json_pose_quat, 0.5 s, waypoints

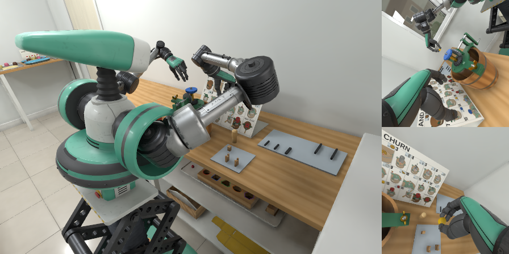R 529 -87 286, -1 -1 -100, 91 -42 0, 12, tips 15 33 125, 24 60 126, 6 59 125, -10 43 56, -22 42 51. L 628 285 277, 23 -29 -93, 27 94 -22, 76, tips 16 -1 124, 24 -93 126, 6 -92 125, -10 -40 66, -21 -39 60. Base. Camera -188 -598 669, 59 62 -52, 68 -73 -9
{"right": {"position": [0.529, -0.087, 0.286], "rotation": [0.002, 0.843, 0.538, -0.005], "gripper": 0.012, "thumb": [0.015, 0.033, 0.125], "index": [0.024, 0.060, 0.126], "middle": [0.006, 0.059, 0.125], "ring": [-0.010, 0.043, 0.056], "little": [-0.022, 0.042, 0.051]}, "left": {"position": [0.628, 0.285, 0.277], "rotation": [0.136, 0.119, 0.975, -0.132], "gripper": 0.076, "thumb": [0.016, -0.001, 0.124], "index": [0.024, -0.093, 0.126], "middle": [0.006, -0.092, 0.125], "ring": [-0.010, -0.040, 0.066], "little": [-0.021, -0.039, 0.060]}, "base": [0.000, 0.000, 0.000]}

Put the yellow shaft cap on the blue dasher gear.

{"right": {"position": [0.533, 0.094, 0.346], "rotation": [0.002, 0.677, 0.736, -0.003], "gripper": 0.000, "thumb": [0.017, 0.046, 0.121], "index": [0.023, 0.053, 0.123], "middle": [0.005, 0.055, 0.123], "little": [-0.021, 0.041, 0.051]}, "left": {"position": [0.627, 0.285, 0.278], "thumb": [0.016, -0.001, 0.125], "middle": [0.006, -0.093, 0.125]}}
